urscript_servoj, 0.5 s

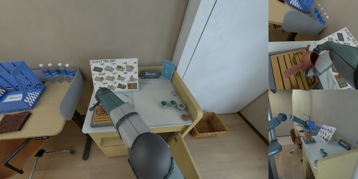R joints -94 48 64 31 -4, -4 731 113, 5 1 -100, -13 99 0, 70, tips 15 3 124, 24 89 126, 6 89 125. Torso joints 630. Base. Head 60 45. Camera -19 244 695, 35 62 -70, 87 -50 0
servoj([-1.6406, 0.8429, 1.1172, 0.5336, -0.0773])
rq_move(68)
set_thumb([0.015, 0.003, 0.124])
set_index([0.024, 0.089, 0.126])
set_middle([0.006, 0.089, 0.125])
set_torso([0.630])
set_base([0.000, 0.000, 0.0000])
set_head([1.0491, 0.7786])

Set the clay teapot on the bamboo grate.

servoj([-1.6721, 0.9338, 1.0306, 0.5242, -0.0692])
rq_move(107)
set_thumb([0.016, 0.022, 0.124])
set_index([0.023, 0.079, 0.126])
set_middle([0.006, 0.078, 0.124])
set_base([0.000, 0.000, -0.0004])
set_head([1.0467, 0.7789])
